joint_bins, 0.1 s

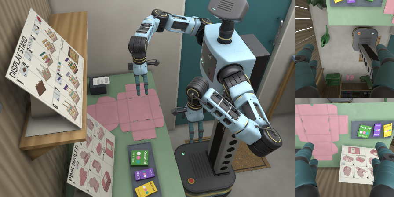R joints 110 1 -89 68 107 -97 -21, 479 79 1251, 0 -1 -100, 0 100 -1, 112, tips 19 -66 131, 19 66 131, -19 66 131, -19 -66 131. L joints -26 82 57 135 106 -117 133, 306 369 1229, 0 0 -100, 0 -100 0, 112, tips 19 66 131, 19 -66 131, -19 -66 131, -19 66 131. Torso joints 844. Base. Camera 570 1005 2068, -9 -70 -70, -99 16 -2

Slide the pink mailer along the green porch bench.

128 125 128 125 128 128 128 255 128 128 128 128 128 128 128 128 128 128 128 128 128 125 128 127 126 127 125 255 128 128 128 128 128 128 128 128 128 128 128 128 128 128 128 128
